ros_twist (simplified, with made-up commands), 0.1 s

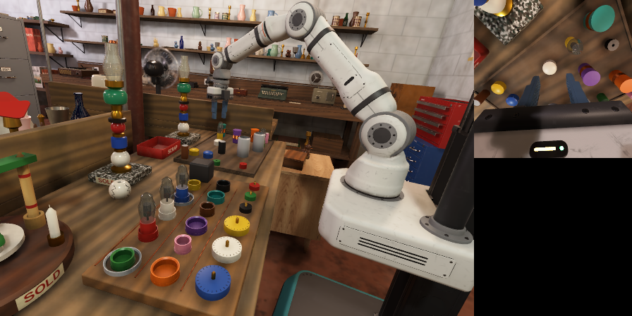R 674 -198 136, -1 1 -100, -37 -93 0, 43. Camera 167 747 340, 37 -86 -35, -90 -42 9

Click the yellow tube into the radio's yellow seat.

twist: {linear: {x: 0.059, y: -0.153, z: -0.028}, angular: {x: 0.05, y: 0.05, z: -0.11}}
gripper: {position: 0.043}
